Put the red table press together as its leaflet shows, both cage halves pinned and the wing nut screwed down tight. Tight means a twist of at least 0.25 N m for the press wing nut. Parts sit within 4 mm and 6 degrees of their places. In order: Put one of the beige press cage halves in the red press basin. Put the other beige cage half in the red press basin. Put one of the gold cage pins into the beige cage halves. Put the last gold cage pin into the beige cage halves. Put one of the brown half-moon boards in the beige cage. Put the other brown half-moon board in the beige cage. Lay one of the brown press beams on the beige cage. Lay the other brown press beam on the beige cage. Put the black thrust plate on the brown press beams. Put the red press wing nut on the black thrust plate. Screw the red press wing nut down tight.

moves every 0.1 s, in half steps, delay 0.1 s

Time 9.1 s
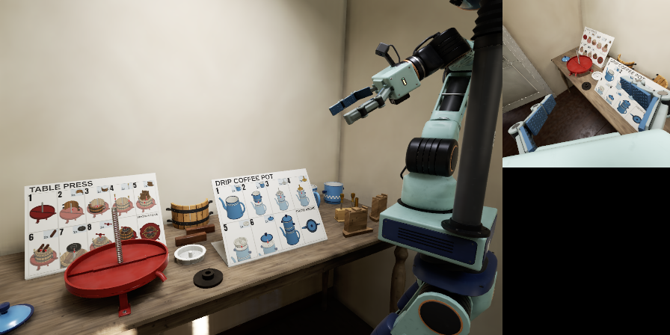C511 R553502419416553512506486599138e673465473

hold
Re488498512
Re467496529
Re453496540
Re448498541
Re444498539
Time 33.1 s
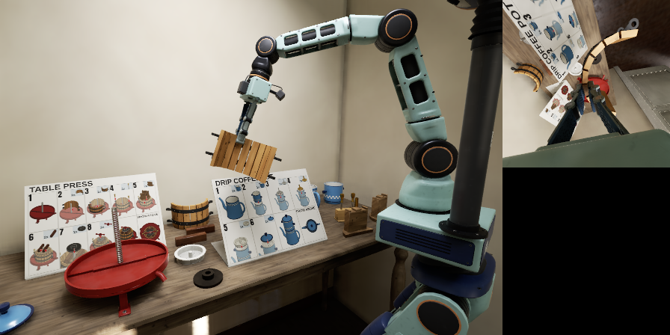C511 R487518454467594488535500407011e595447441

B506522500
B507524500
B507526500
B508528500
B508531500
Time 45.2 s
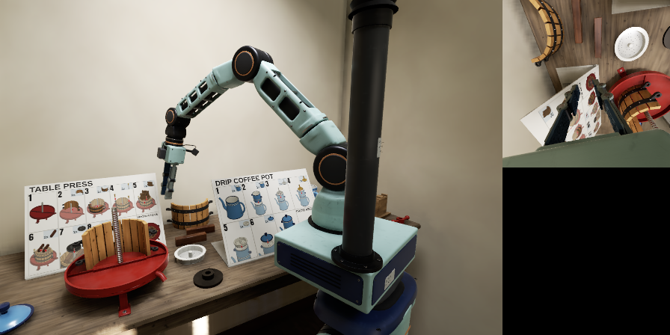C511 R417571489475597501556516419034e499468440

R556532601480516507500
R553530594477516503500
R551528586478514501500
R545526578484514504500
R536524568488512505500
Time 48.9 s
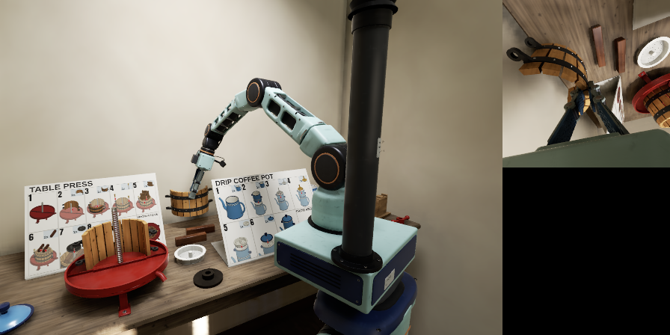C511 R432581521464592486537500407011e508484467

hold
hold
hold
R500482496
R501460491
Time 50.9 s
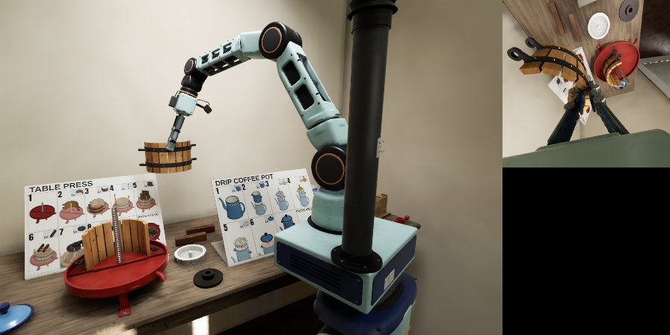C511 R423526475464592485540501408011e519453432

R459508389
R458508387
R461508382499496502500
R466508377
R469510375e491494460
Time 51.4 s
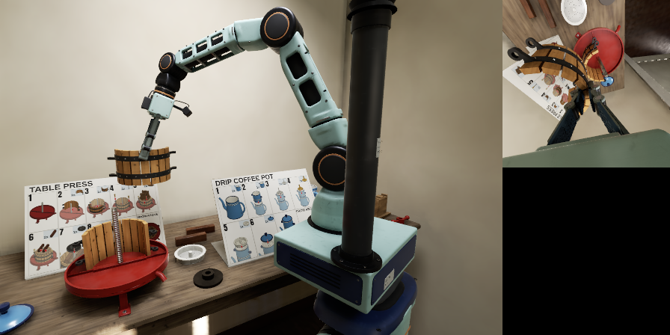C511 R413529446465592485542501409011e518451424

R476512384500498500500e490496462
R483520392500496500500
R492542400
R501564412
R512582426499498502500
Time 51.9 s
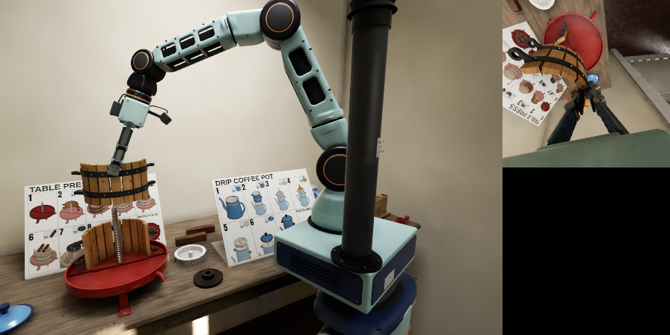C511 R407535415465592484544501410011e516450415

R523596442
R527602458
R524596472500498500500
R515584486
R508568495
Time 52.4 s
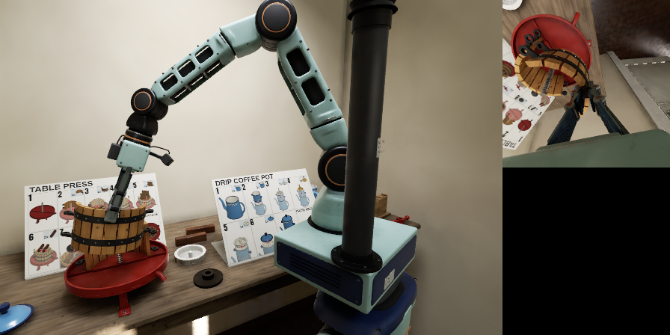C511 R411561400465592483545501411011e512452413

R503548499
R502530501
R502514501500500500500
hold
hold
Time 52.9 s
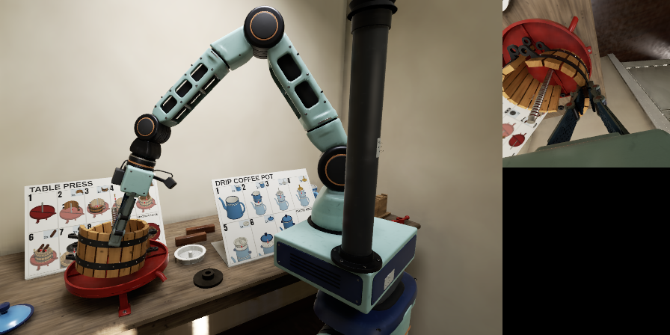C511 R412574399465592483545500411011e506455415

hold
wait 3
R500500500504500498500
R497502501506500494500
R496504502508502491500
R496506502512502488500
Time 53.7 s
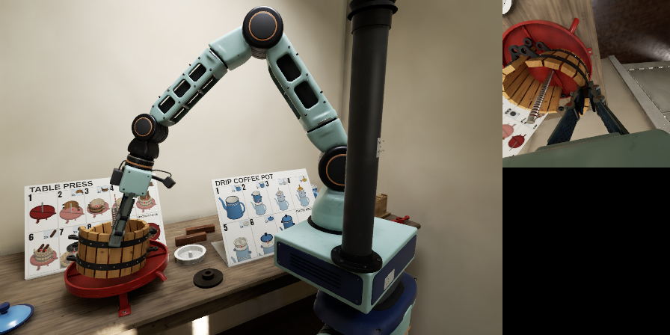C511 R412574399468593485545501411011e505456413

R496506502514502488500
R495506501512502488500
R496512502510500492500
R498518503508500495500
R500520500
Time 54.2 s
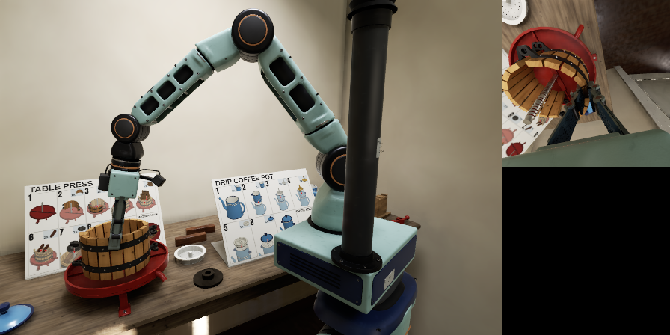C511 R411578400479598496544505410011e498460406

R500516500
R501510503
R499506506500500500500
R495500509
R493498512
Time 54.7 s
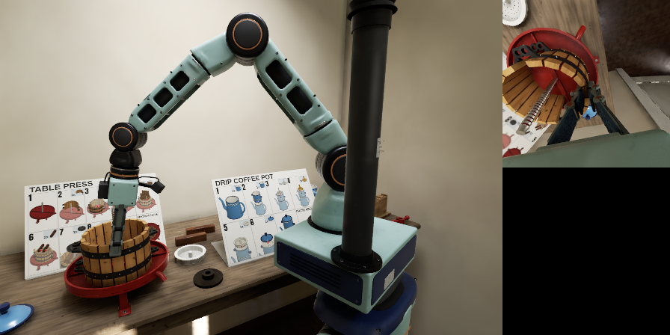C511 R411581401479598496544506410011e496461407

R494498515
R493498517
R494498515
R496500511
R498500508
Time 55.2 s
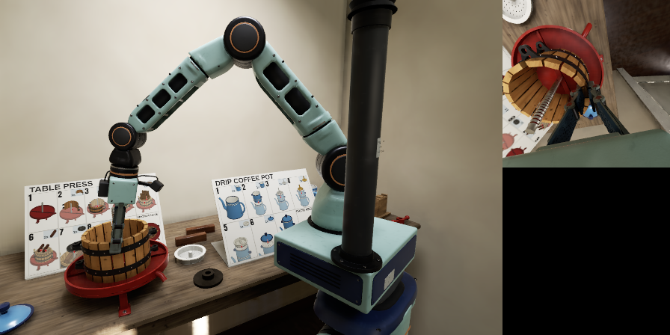C511 R408581405480598496544506410011e495462409

R498500503
hold
hold
R500500500500500500523
hold
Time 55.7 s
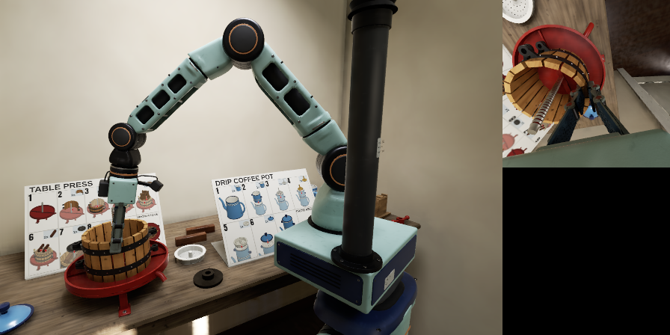C511 R408582405480598496544506410011e494463409

hold
hold
hold
hold
R502496501
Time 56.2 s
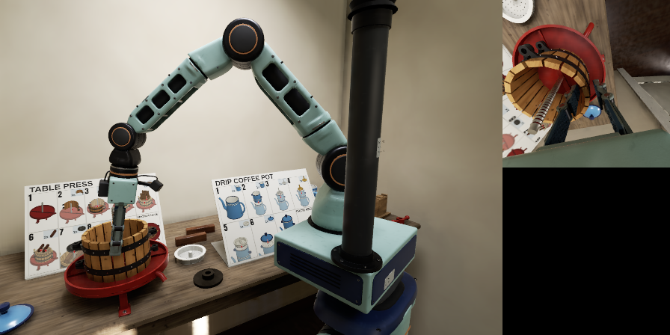C511 R408582405480598496544505410034e494463409

R503488502
R506464501
R511434502
R508406510500504500503
R500386519500510500500e545470492
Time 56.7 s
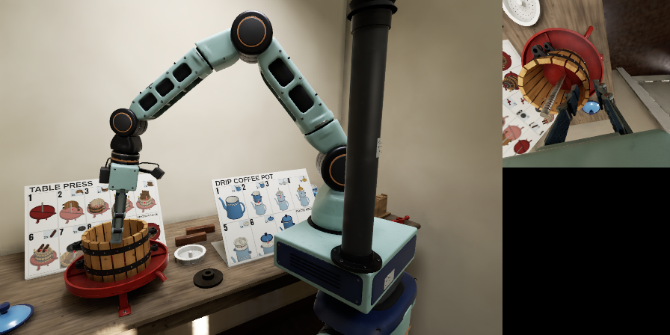C511 R410571406480598496544506410034e499459409

R491400550501522503500
R487442592499538506500
R495480630498548508500
R511502646498552508500
R531512648499548509500
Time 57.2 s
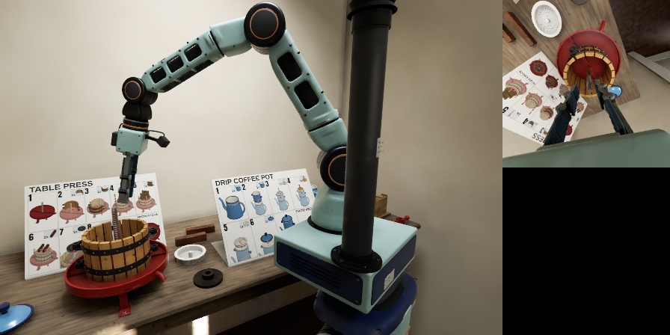C511 R409554433474596503509506401037e508454412

R545514652500546507500
R555512651500542504500
R564512647501536503500
R578514646501534503500
R589512641501534503500
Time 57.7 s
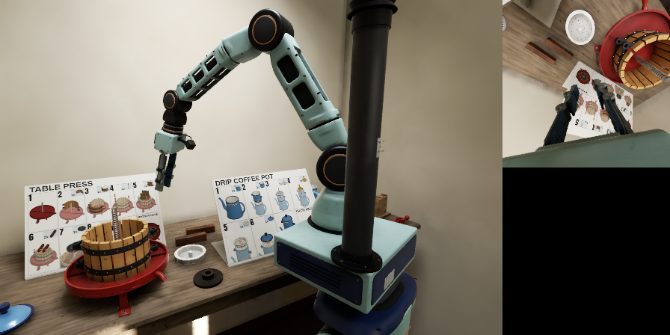C511 R426557474473595513471505405037e512453422

R594512635501532503500
R599512635502530501500
R605514629502530501500e512504535
R612514617502528501500
R622514607502528501500
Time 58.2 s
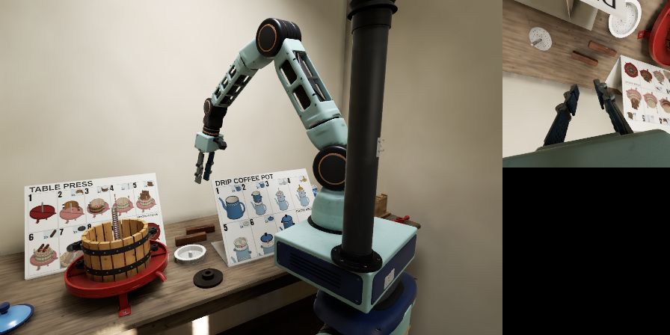C511 R450560507475595520447504415037e516454431

R631514605501528498500
R634512596501526498500
R637512583500526500500
R644512574500526500500
R649512567500526500500
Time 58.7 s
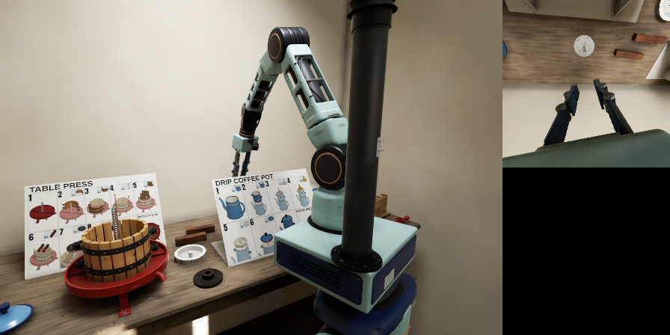C511 R487564533481595525427504431037e524455441

R654514559500528500500
R653512544500528500500
R656512534500530500500
R663512527500532500500
R657514518500532500500e534508520
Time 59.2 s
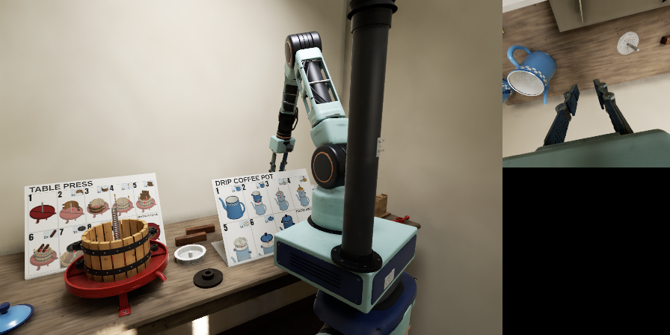C511 R534568547488595529410502456037e538456451

R653514512500532500500e533510519
R654512503500534500500
R659512494500538500500
R659512483502544501500
R659514471502550501500
